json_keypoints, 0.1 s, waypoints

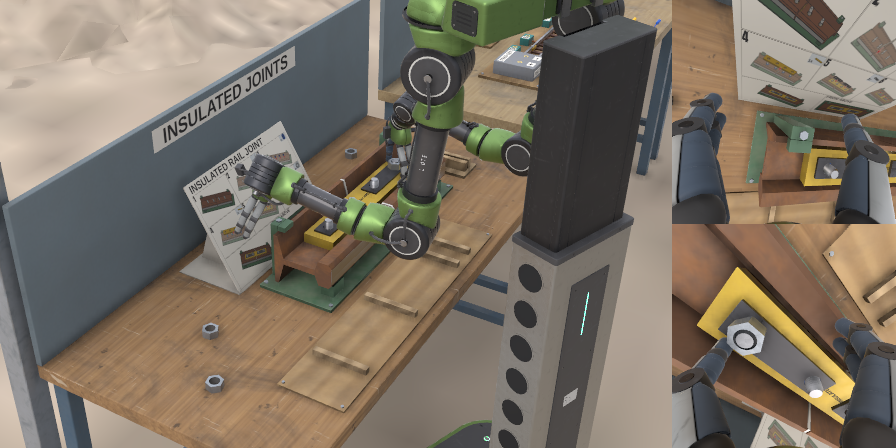R 585 -153 133, 0 0 -100, -95 33 0, 112, tips 0 -66 145, 12 63 147, -12 63 147. L 544 344 208, 47 -1 -88, 41 -88 23, 126, tips 0 75 145, 12 -74 146, -12 -73 147. Base. Camera -1095 1421 1415, 66 -53 -54, -63 -78 0
{"right": {"points": [585.6, -152.7, 253.4, 647.6, -174.0, 133.2, 522.9, -131.1, 133.6], "thumb": [0.0, -66.0, 144.7], "index": [11.5, 62.9, 146.7], "middle": [-11.5, 63.0, 146.7]}, "left": {"points": [487.6, 344.8, 314.0, 574.0, 279.3, 224.7, 513.3, 407.9, 191.2], "thumb": [0.0, 75.2, 145.4], "index": [11.5, -73.9, 146.4], "middle": [-11.5, -73.4, 147.0]}, "base": [0.0, 0.0, 0.000]}

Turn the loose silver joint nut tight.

{"right": {"points": [583.7, -158.0, 253.5, 646.5, -180.3, 133.6, 521.5, -134.8, 133.5], "thumb": [0.0, -67.1, 144.6], "index": [11.5, 63.3, 146.7], "middle": [-11.5, 62.7, 146.6]}, "left": {"points": [486.2, 343.9, 314.7, 572.5, 278.3, 225.4, 512.6, 407.3, 192.1], "index": [11.5, -73.4, 146.7], "middle": [-11.5, -73.0, 147.1]}, "base": [0.0, -0.1, -0.001]}
